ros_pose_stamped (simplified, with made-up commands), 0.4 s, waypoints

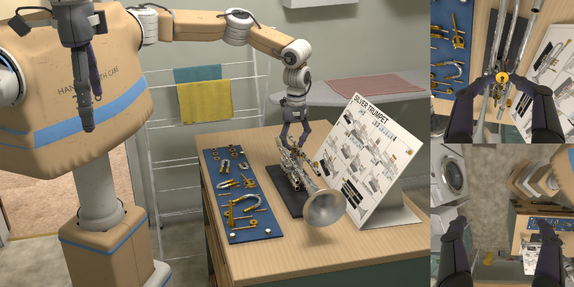R 297 -258 569, 0 0 -100, -57 82 0, 126, tips 0 -74 146, 0 74 147. L 418 493 156, 0 0 -100, 64 77 0, 23, tips 0 20 145, 0 -19 146. Base. Camera 728 -716 784, -40 80 -44, 91 42 -6
right_pose: {position: {x: 0.2970, y: -0.2584, z: 0.5685}, orientation: {x: -0.297, y: 0.955, z: 0.001, w: 0.000}}
right_gripper: {position: 0.1261}
right_thumb: {thumb_x: 0.0000, thumb_y: -0.0744, thumb_z: 0.1461}
right_index: {index_x: 0.0000, index_y: 0.0736, index_z: 0.1467}
left_pose: {position: {x: 0.4179, y: 0.4932, z: 0.1564}, orientation: {x: -0.342, y: -0.940, z: -0.002, w: 0.001}}
left_gripper: {position: 0.0228}
left_thumb: {thumb_x: 0.0000, thumb_y: 0.0202, thumb_z: 0.1454}
left_index: {index_x: 0.0000, index_y: -0.0192, index_z: 0.1456}
base: {forward: 0.0000, left: 0.0000, turn_left: 0.000}

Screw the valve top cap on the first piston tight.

right_pose: {position: {x: 0.2968, y: -0.2582, z: 0.5686}, orientation: {x: -0.297, y: 0.955, z: 0.002, w: 0.000}}
left_pose: {position: {x: 0.4180, y: 0.4928, z: 0.1565}, orientation: {x: -0.080, y: -0.997, z: 0.000, w: 0.002}}
left_gripper: {position: 0.0241}
left_thumb: {thumb_x: 0.0000, thumb_y: 0.0196, thumb_z: 0.1459}
left_index: {index_x: 0.0000, index_y: -0.0193, index_z: 0.1461}
base: {forward: 0.0001, left: 0.0000, turn_left: 0.000}
